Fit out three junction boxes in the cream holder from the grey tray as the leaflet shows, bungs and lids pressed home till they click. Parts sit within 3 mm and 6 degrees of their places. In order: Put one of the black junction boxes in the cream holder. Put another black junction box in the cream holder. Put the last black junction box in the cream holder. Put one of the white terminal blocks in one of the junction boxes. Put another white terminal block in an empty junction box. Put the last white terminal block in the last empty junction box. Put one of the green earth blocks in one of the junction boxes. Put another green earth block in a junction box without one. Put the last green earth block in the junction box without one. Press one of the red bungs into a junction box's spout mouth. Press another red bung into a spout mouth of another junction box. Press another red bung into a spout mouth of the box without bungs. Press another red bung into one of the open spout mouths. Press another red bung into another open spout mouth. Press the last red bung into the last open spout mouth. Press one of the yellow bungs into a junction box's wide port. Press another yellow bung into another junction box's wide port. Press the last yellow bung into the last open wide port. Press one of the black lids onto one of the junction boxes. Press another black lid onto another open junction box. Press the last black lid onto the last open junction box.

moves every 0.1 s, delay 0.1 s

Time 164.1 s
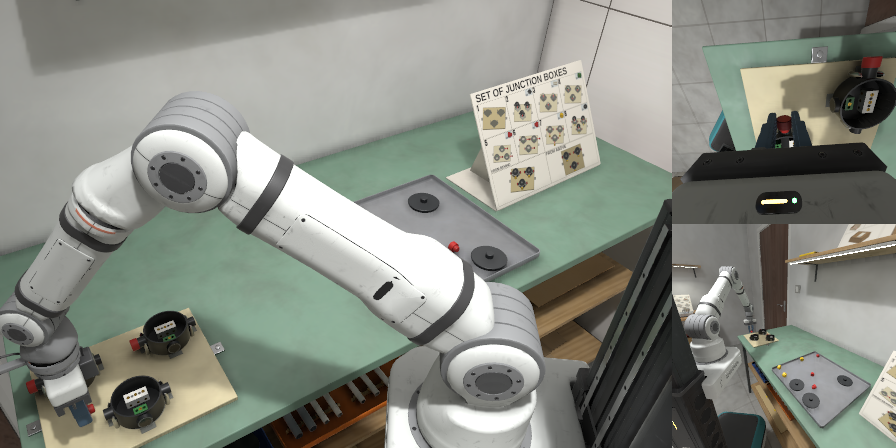C537 R398696376501600500446500584020e461571369

R500514500
hold
hold
hold
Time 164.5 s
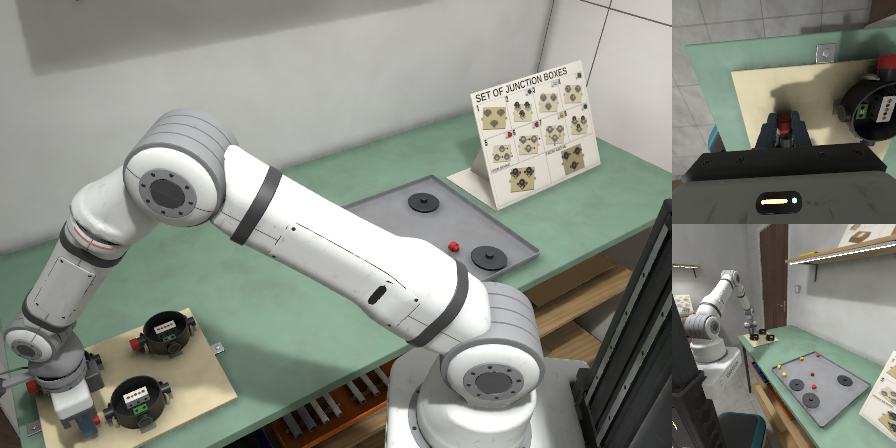C537 R398701376501600500446500584020e459573369

hold
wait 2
R501500501
R502500503
R504499504
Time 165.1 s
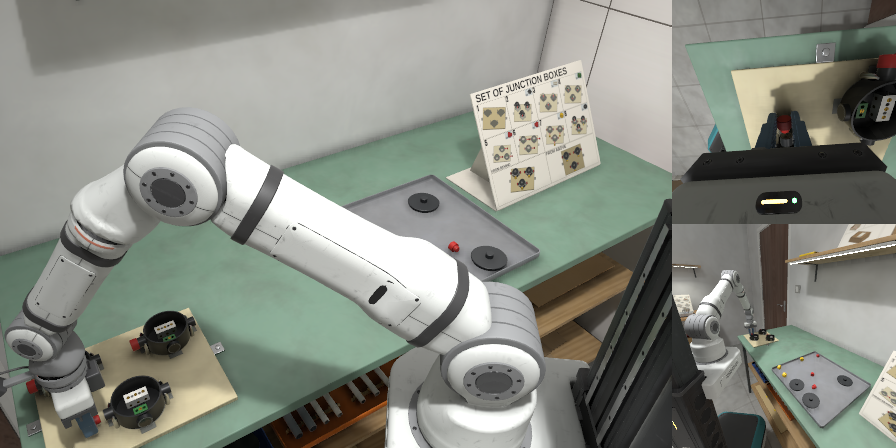C537 R398701376500600500446500584020e459573369

R505499504
R505500503
R505500503
R505500503
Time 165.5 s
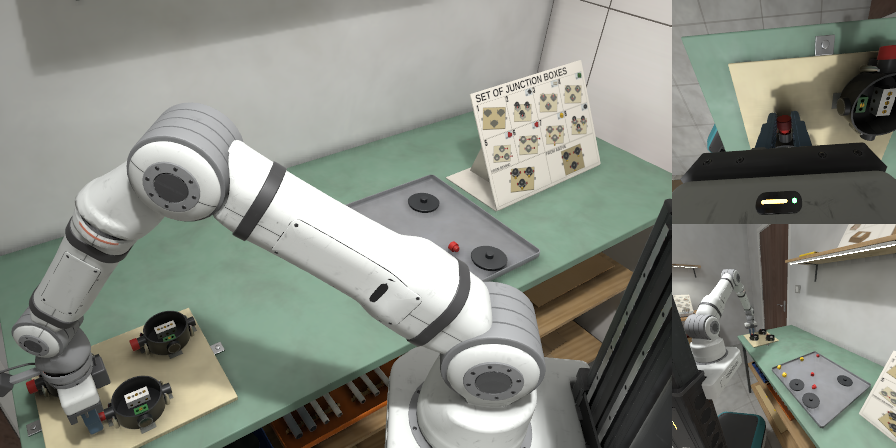C537 R400701378500600500446500584020e460572370

R506500503
R507500504
R508500505
R506500504500500499500
